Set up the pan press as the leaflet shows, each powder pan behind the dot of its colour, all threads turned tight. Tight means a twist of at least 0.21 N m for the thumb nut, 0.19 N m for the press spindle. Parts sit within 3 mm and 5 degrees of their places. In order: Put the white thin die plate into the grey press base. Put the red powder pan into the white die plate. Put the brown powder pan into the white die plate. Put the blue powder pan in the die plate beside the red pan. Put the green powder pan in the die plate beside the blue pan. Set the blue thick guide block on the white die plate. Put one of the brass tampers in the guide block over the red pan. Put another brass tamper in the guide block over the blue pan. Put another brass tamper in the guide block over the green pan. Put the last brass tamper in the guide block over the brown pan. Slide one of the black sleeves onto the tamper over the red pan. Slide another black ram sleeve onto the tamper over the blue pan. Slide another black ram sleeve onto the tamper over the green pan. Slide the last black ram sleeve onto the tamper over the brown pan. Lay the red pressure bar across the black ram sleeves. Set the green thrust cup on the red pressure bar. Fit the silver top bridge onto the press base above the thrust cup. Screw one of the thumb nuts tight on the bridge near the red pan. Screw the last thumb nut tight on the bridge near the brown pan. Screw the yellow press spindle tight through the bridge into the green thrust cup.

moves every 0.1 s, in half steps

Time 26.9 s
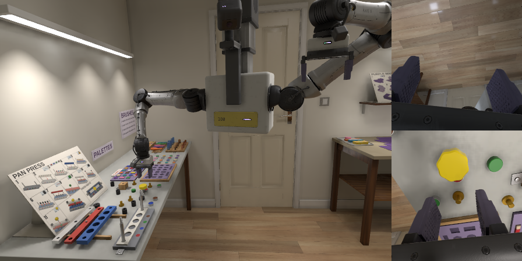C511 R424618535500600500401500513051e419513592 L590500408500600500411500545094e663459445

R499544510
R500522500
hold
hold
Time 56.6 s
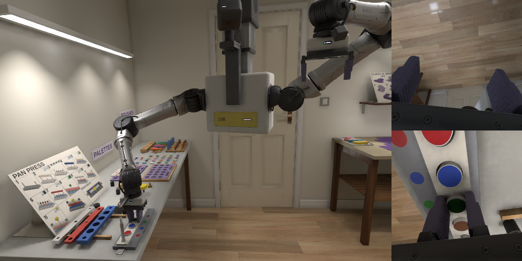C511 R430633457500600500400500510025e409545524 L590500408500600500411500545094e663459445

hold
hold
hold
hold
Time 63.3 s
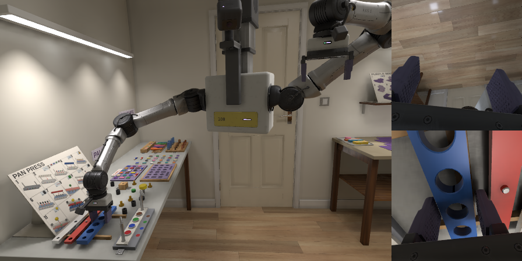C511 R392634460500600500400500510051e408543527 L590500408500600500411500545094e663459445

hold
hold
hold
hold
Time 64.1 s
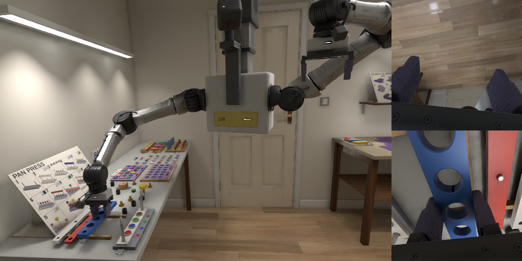C511 R394626460500600500400500510042e406540529 L590500408500600500411500545094e663459445

R541414493
R561420490e491462518
R576430490e493468510
R581434492e495474503
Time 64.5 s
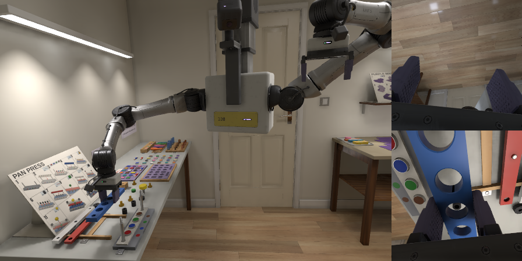C511 R405611459500600500400500510042e404532534 L590500408500600500411500545094e663459445

R588440492
R590446490
R584466491
R571488491
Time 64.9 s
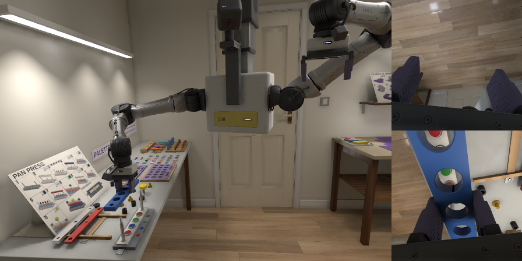C511 R423600457500600500401500510042e404529533 L590500408500600500411500545094e663459445

R550514493
R526534497
R508536500
hold
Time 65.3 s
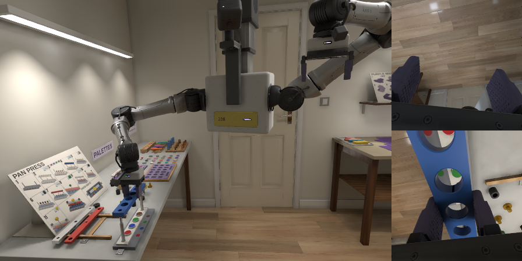C511 R430606456500600500400500510042e405532529 L590500408500600500411500545094e663459445

hold
hold
hold
R500518500
R499538502
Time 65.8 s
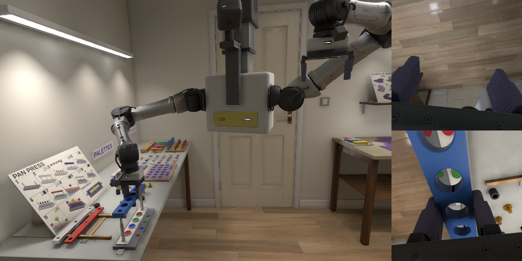C511 R430607456500600500400500510042e405533529 L590500408500600500411500545094e663459445

R501542502
R500532500
R498524499e502504492
R500518500
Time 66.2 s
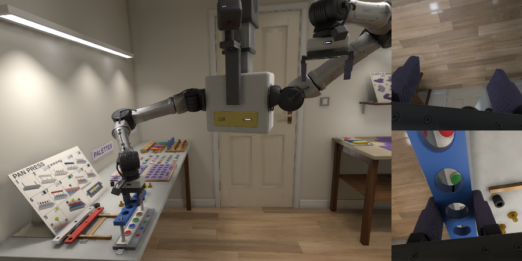C511 R430615456500600500400500510042e406536527 L590500408500600500411500545094e663458445

hold
R500502500
hold
hold
R498516499
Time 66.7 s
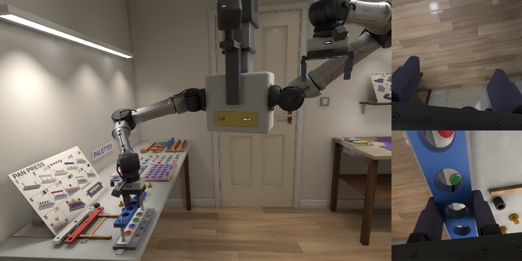C511 R430616456500600500400500510042e406536527 L590500408500600500411500545094e663458445

R496534501
R496546501
R494548500498500499500
R494544500
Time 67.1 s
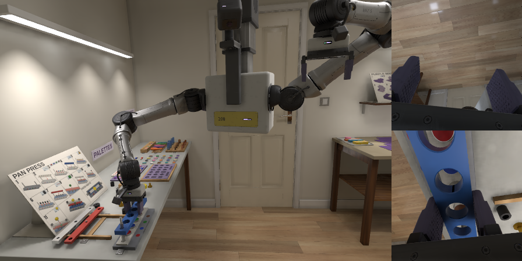C511 R430625456501600500400501510042e407540525 L591500408500600500411500545094e663458445

R492534500500500500500
R492528500
R492522500
R494514500
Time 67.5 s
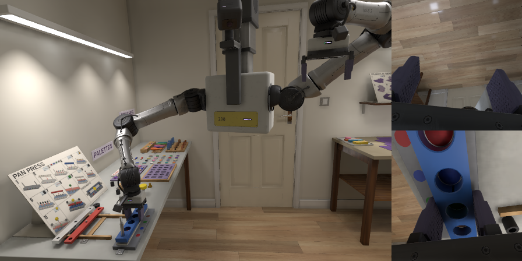C511 R430632456502600500400502510042e408544524 L591500408500600500411500545094e663458445

R494508500
R496504499
R500502500499500502500
hold
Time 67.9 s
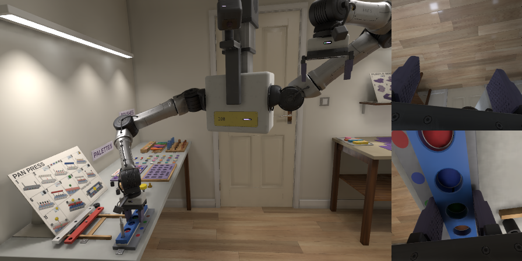C511 R430633456501600500400501510042e409544524 L590500408500600500411500545094e663458445

hold
hold
R500502500500500500510
R500502500500500500508
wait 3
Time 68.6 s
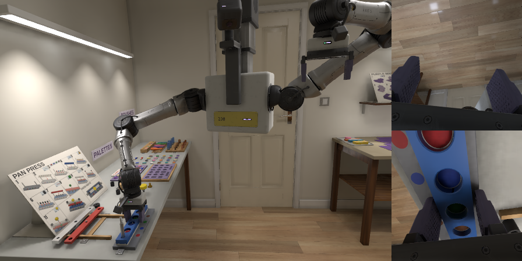C511 R430633456500600500400500510050e409545524 L590500408500600500411500545094e663458445

hold
R500488500
R500466500
R497438503498500501500e486466519
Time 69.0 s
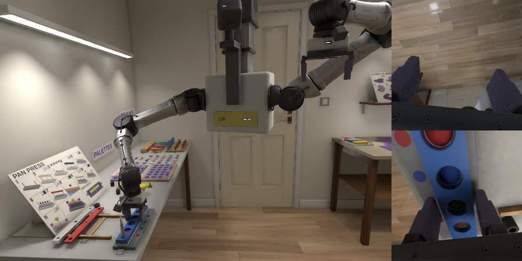C511 R430630456500600500400500510050e408543524 L591500408500600500411500545094e663458445

R490414512496500501500e482452534
R480406527496500501500e480446555
R468416547496500501500
R456438566494500500500
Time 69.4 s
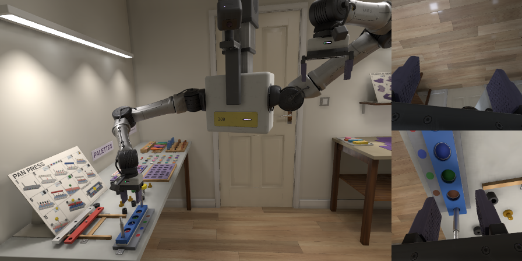C511 R426612462499600496400500510050e404533535 L590500408500600500411500545094e663459445

R445464582494500500500
R441488589494500500500
R441508591492500500500
R441522589492500500500
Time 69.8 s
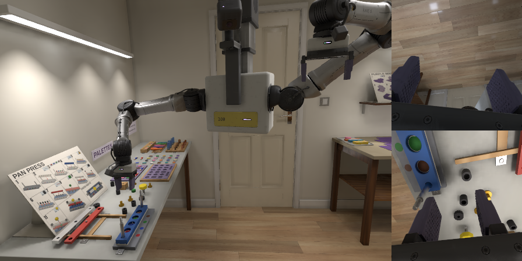C511 R414608480499600491400500510050e405526557 L590500408500600500411500545094e663459445

R442534587494500500500
R447550576494500500500
R457568565494500500500
R470574546496500501500
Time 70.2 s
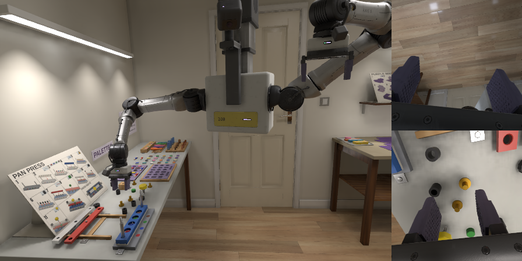C511 R403618496499599486400501510050e408524569 L590500408500600500411500545094e663459445

R485566523
R496546507
R500522500
hold
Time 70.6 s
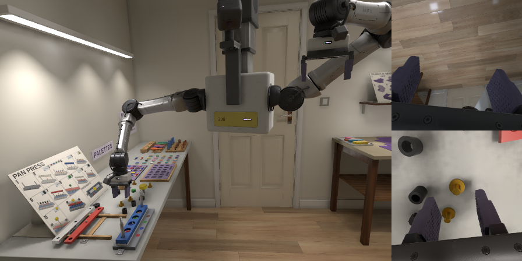C511 R401628499499599485400501510050e408527567 L590500408500600500411500545094e663459445

hold
hold
R500514500499500502476
R498530499
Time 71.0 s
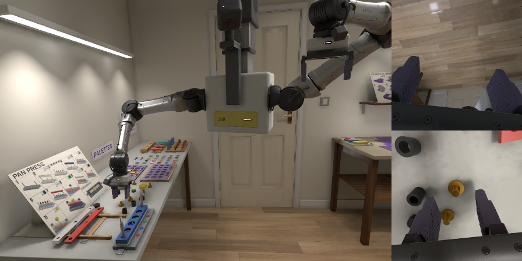C511 R401629499498599485400500510050e408528566 L590500408500600500411500545094e663459445

R500536500
R500528500
R500516500
hold
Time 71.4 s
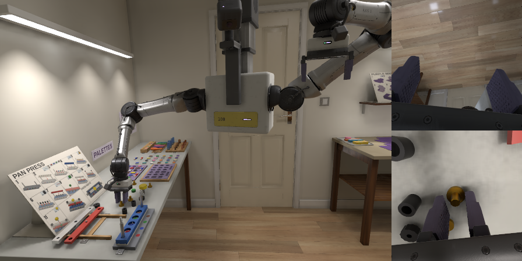C511 R401635499498599485400500510026e407531563 L590500408500600500411500545094e663459445

hold
hold
hold
hold
R500500500500500500482
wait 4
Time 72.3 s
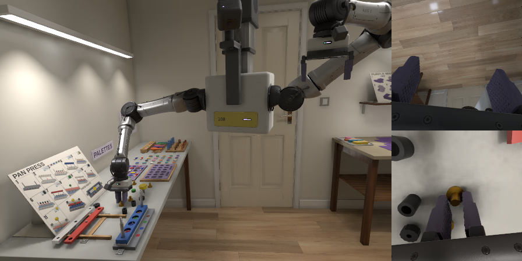C511 R401635499498599485400500510019e407531563 L590500408500600500411500545094e663459445

hold
hold
hold
R501488498
R504466495
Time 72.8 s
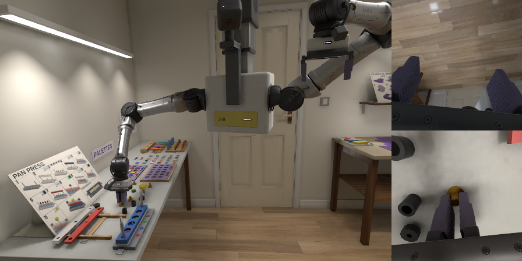C511 R401634499498599485400500510011e407530563 L590500408500600500411500545094e663459445

R510448478
R521438448
R533440422e490492468
R541452408e488502449
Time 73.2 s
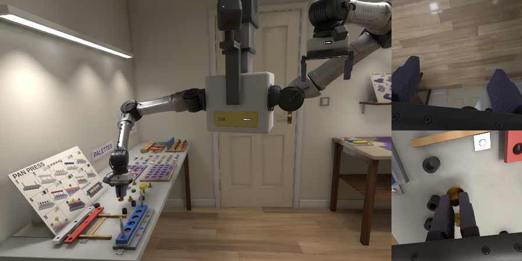C511 R404624492498599485400500510011e406528562 L590500408500600500411500545094e663459445

R543462402
R545470401
R546476399
R546480397
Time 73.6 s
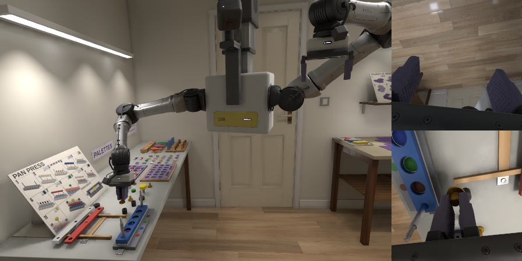C511 R413616472498599485400499510011e404531547 L590500408500600500411500545094e663459445

R546484397498500499500
R546492399e507516402
R543506402
R538520409
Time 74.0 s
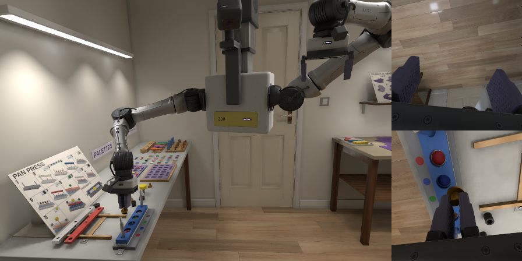C511 R424614447498599484400500510011e406535527 L590500408500600500411500545094e663458445

R531536434
R518548466
R505540489
R500522500
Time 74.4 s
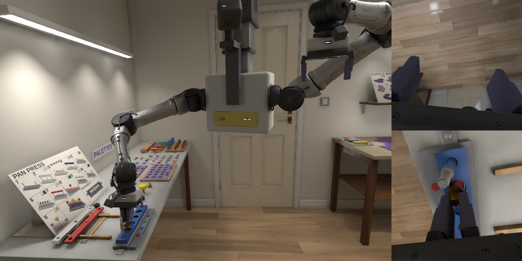C511 R428622438498599484400500510011e409541516 L590500408500600500411500545094e663458445

hold
hold
hold
R498506499
R498512499
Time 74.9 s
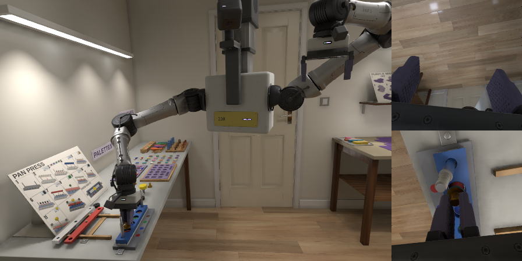C511 R428623438498599484400500510011e410542516 L590500408500600500411500545094e663458445

R500518500
R500518500
R500516500
R500514500
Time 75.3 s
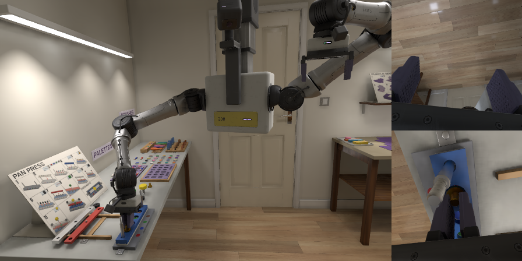C511 R428627438498599484400500510011e410544515 L590500408500600500411500545094e663458445

R500510500
hold
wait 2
R500500500500500500515
hold
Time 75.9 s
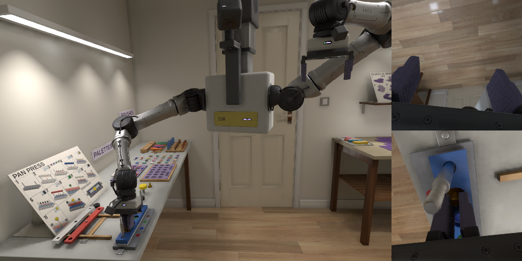C511 R428628438498599484400500510011e411544515 L590500408500600500411500545094e663458445

hold
hold
hold
hold
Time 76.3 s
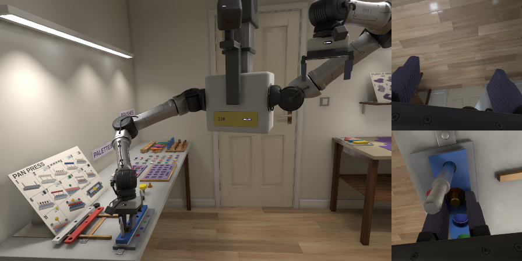C511 R428628438498599484400500510026e411544515 L590500408500600500411500545094e663458445

R499488502
R499470504
R495454519502500499500e484468520
R487448546504500499500
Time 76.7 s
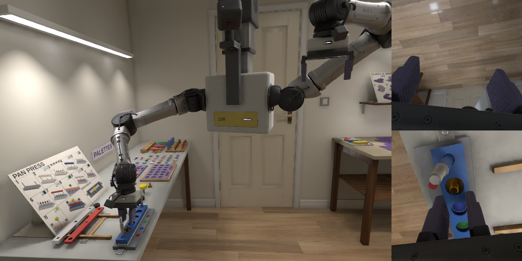C511 R427621441499599485400500510026e409541517 L591500408500600500411500545094e663459445

R479454573504500499500
R474468592506500500500
R474480599506500500500
R473488602506500500500
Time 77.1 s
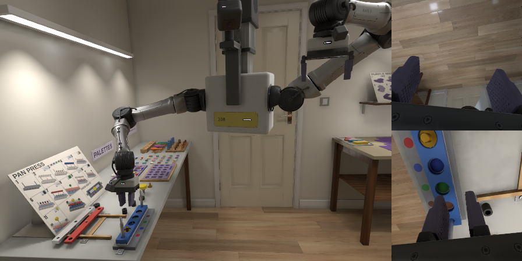C511 R422615460499599489400500510026e405534534 L590500408500600500411500545094e663459445

R472494604507500498500
R471498602509500498500
R471502602509500498500
R473504601506500500500
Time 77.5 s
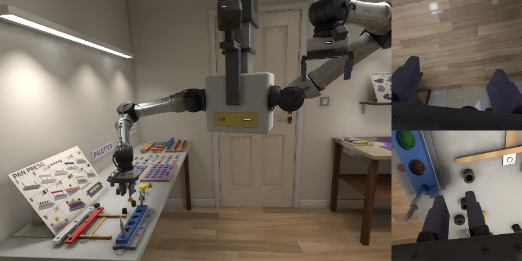C511 R417615479500600494400500510026e405529553 L590500408500600500411500545094e663459445

R473508602506500500500
R471514602506500500500
R473524596506500500500
R475538587506500500500
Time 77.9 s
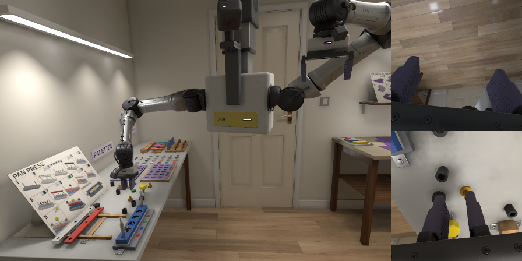C511 R410618503500600498400500510026e408525568 L590500408500600500411500545094e663459445

R482548563504500499500
R490550535
R497538512
R499518502
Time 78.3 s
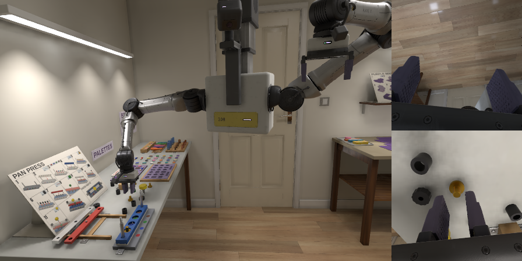C511 R409627509500600500400500510026e408525570 L590500408500600500411500545094e663459445

hold
hold
hold
hold
R501516498
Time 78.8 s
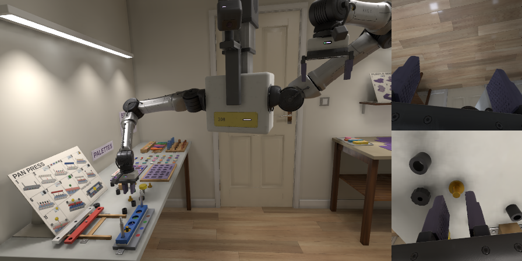C511 R408628509500600500400500510026e408526570 L590500408500600500411500545094e663459445

R501534498
R502540499
R501532502e494510476
R499518502e496504484
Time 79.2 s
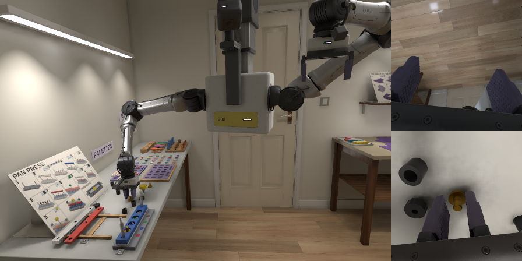C511 R409635509500600500400500510026e407529565 L590500408500600500411500545094e663459445

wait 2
R500500500
R501500498500500500482
hold
R500500500
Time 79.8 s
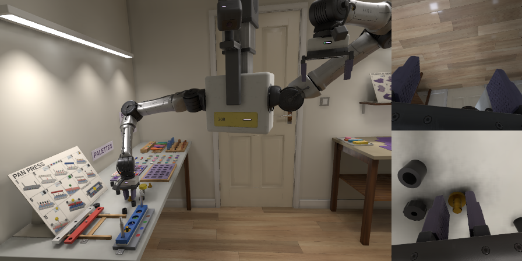C511 R409635509500600500400500510026e407529565 L590500408500600500411500545094e663459445

hold
hold
hold
R500496500
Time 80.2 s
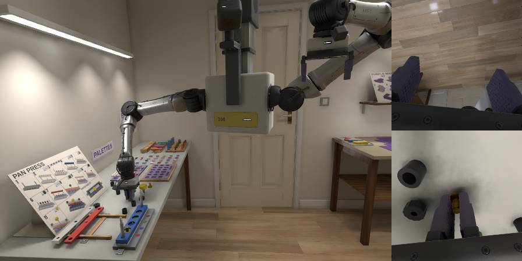C511 R409635509500600500400500510011e407529565 L590500408500600500411500545094e663459445

R501478496
R503456488
R511442462
R521438433
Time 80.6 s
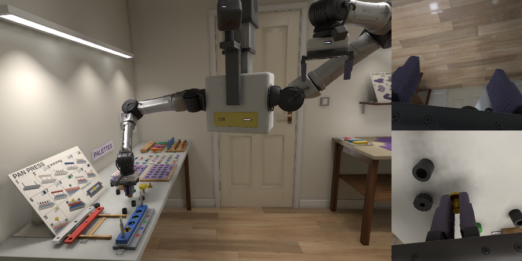C511 R410628506500600500400500510011e407526567 L590500408500600500411500545094e663459445

R528444410
R532456403
R533468399
R534474395
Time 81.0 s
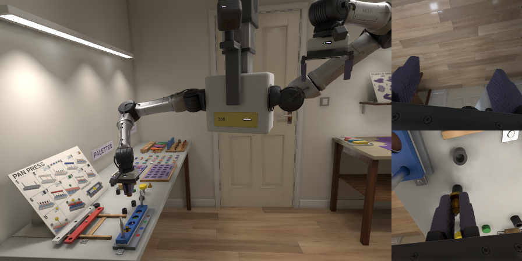C511 R416618486500600500400500510011e405529555 L590500408500600500411500545094e663459445

R535478393
R535482393e497512401
R534488395e502512397
R534496395e510520401
